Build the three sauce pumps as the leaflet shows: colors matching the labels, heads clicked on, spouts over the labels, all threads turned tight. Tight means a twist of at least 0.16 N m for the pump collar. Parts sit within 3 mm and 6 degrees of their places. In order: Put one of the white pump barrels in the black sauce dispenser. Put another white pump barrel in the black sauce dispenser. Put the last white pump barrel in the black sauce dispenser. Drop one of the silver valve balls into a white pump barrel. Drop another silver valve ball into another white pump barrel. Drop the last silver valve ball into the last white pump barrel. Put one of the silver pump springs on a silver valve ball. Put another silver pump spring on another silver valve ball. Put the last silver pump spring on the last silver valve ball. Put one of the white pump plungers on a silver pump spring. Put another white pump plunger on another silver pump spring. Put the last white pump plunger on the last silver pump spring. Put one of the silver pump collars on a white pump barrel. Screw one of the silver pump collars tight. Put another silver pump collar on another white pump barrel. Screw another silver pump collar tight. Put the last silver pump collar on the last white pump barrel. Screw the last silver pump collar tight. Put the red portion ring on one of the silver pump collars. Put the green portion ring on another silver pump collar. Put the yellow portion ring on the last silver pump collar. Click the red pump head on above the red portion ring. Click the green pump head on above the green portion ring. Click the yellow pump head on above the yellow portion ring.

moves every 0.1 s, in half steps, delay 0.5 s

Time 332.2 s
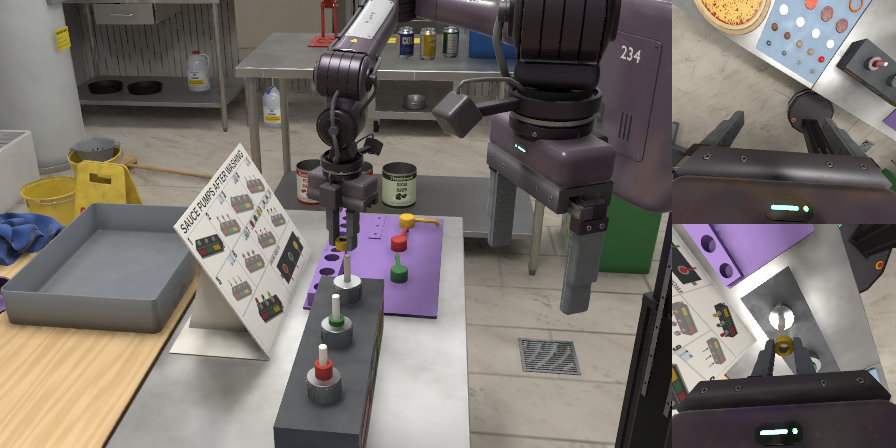C525 R500640528500600500584500446025e526545592 L542575390500600500469500595110e618502395

hold
hold
hold
hold
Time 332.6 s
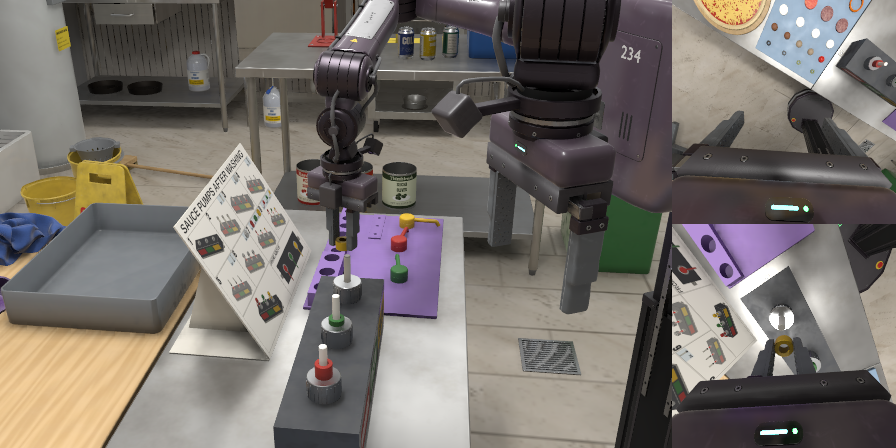C525 R500640528500600500584500446025e526545592 L542575389500600500469500595110e618502395

R506504509
R511512516
R511512516
R509510512
R505510508
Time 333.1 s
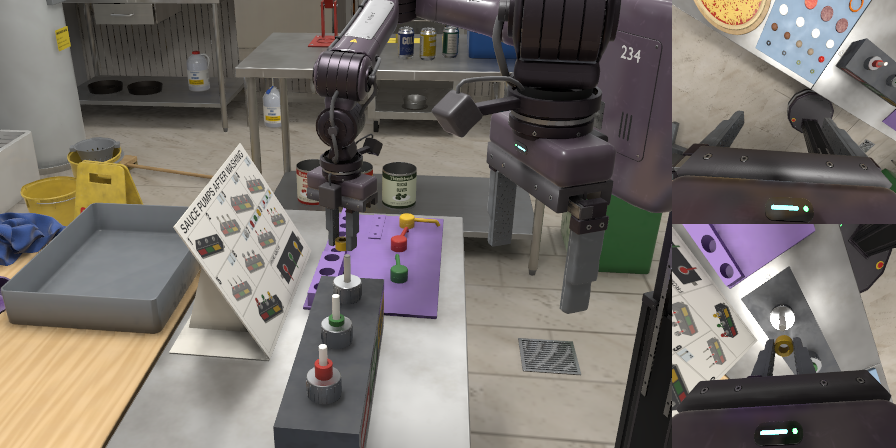C525 R500640528500600500584500446025e526545592 L542575390500600500469500595110e618502395

R502510504
R502512501
R503512499
R502510501
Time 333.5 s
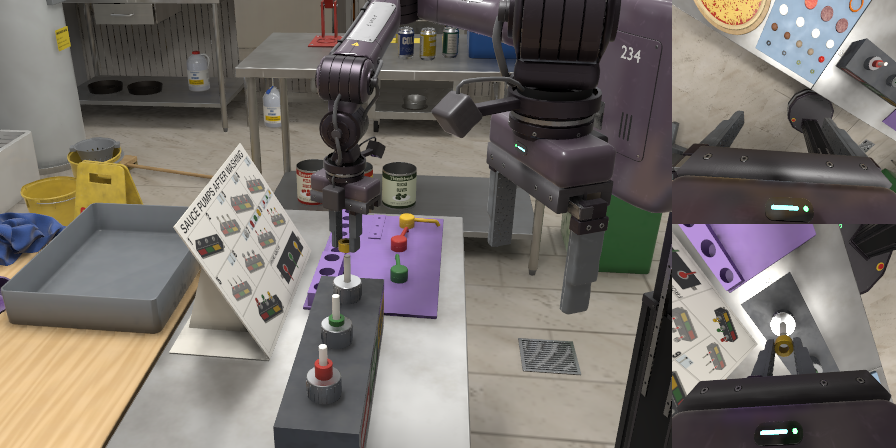C525 R501643531500600500584500446025e528547594 L542575390500600500469500595110e618502395

R502508501
hold
hold
hold
